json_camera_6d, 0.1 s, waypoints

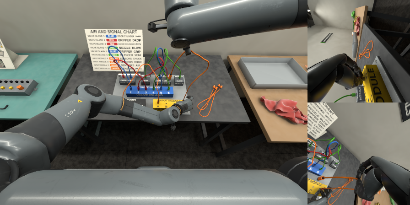R 138 -199 470, 33 58 74, 27 -81 51, 0, tips 18 36 108, 24 52 110, 6 45 63, -14 43 56. L 183 6 755, 1 -26 97, -97 22 7, 3, tips 13 -38 124, 24 -53 121, 6 -63 127, -16 -81 121. Base. Head 0 57. Camera 714, 0 -54 -84
{"right": {"position": [0.138, -0.199, 0.470], "rotation": [-0.904, -0.033, 0.427, 0.272, -0.814, 0.513], "gripper": 0.000, "thumb": [0.018, 0.036, 0.108], "index": [0.024, 0.052, 0.110], "middle": [0.006, 0.045, 0.063], "ring": [-0.014, 0.043, 0.056]}, "left": {"position": [0.183, 0.006, 0.755], "rotation": [0.233, 0.941, 0.246, -0.972, 0.222, 0.071], "gripper": 0.003, "thumb": [0.013, -0.038, 0.124], "index": [0.024, -0.053, 0.121], "middle": [0.006, -0.063, 0.127], "ring": [-0.016, -0.081, 0.121]}, "base": [0.000, 0.000, 0.000], "head": [-0.001, 0.999]}

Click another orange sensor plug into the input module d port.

{"right": {"position": [0.138, -0.201, 0.472], "rotation": [-0.907, -0.018, 0.421, 0.257, -0.814, 0.520], "gripper": 0.000, "thumb": [0.018, 0.043, 0.105], "index": [0.023, 0.045, 0.106], "middle": [0.006, 0.045, 0.064], "ring": [-0.013, 0.042, 0.057]}, "left": {"position": [0.183, 0.003, 0.759], "rotation": [0.237, 0.939, 0.247, -0.971, 0.226, 0.071], "gripper": 0.000, "thumb": [0.019, -0.056, 0.118], "index": [0.024, -0.050, 0.120], "middle": [0.006, -0.048, 0.121], "ring": [-0.016, -0.081, 0.121]}, "base": [0.000, 0.000, 0.000], "head": [0.000, 0.999]}
